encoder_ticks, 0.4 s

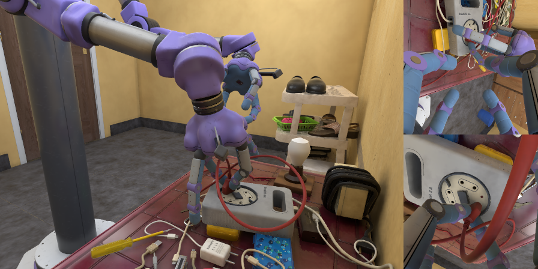R joints 34 -6 39 32 -75 -141, 689 -122 629, 16 26 -95, -94 34 -7, 5, tips 0 -13 177, 115 0 177, -3 12 178, -116 0 177. L joints 25 -2 61 77 -96 166, 652 42 756, 12 -75 -65, 75 -36 55, 65, tips 0 42 179, 43 0 179, 0 -42 179, -43 0 178. Camera 831 -609 893, -37 88 -29, 92 39 1
2435,1985,2496,2413,1196,439,5,0,-13,177,115,0,177,-3,12,178,-116,0,177,2327,2030,2746,2921,961,3934,65,0,42,179,43,0,179,0,-42,179,-43,0,178

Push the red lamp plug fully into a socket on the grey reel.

2433,1984,2510,2414,1173,454,0,0,23,147,116,0,177,0,-38,126,-115,0,177,2327,2030,2747,2921,961,3934,65,0,43,179,43,0,179,0,-43,179,-43,0,178
